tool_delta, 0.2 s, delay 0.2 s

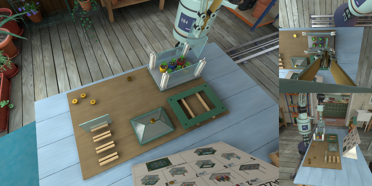R 248 388 527, -2 100 -2, 97 3 25, 1. Base. Camera 680, -1 86 50, 100 1 0

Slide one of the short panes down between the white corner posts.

R526552521497501483499 B500500500
